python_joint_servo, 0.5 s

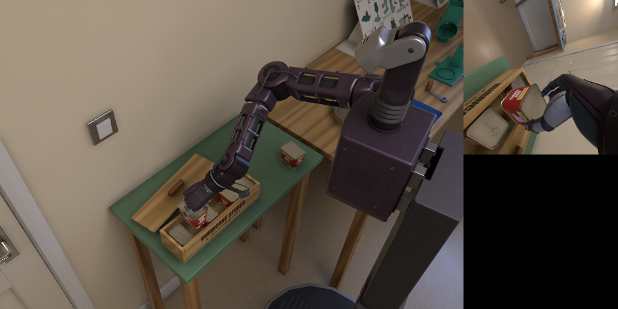R joints 81 3 -117 98 25 -46 41, 449 163 1027, 46 -9 -88, 18 98 0, 36, tips 12 5 105, 12 69 105, 5 38 53, -9 36 47, -18 35 43. Torso joints 859. Base. Camera -37 709 2039, 37 -57 -74, -84 -55 0
arm.servo_j([1.412, 0.055, -2.036, 1.709, 0.441, -0.807, 0.715])
arm.gripper.move(0.036)
arm.move_thumb(0.012, 0.005, 0.105)
arm.move_index(0.012, 0.069, 0.105)
arm.move_middle(0.005, 0.038, 0.053)
arm.move_ring(-0.009, 0.036, 0.047)
arm.move_little(-0.018, 0.035, 0.043)
torso.move(0.859)
base.move(0.000, 0.000, 0.000)

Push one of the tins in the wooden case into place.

arm.servo_j([1.329, 0.042, -2.052, 1.632, 0.368, -0.776, 0.730])
arm.gripper.move(0.021)
arm.move_thumb(0.012, 0.027, 0.103)
arm.move_index(0.014, 0.047, 0.101)
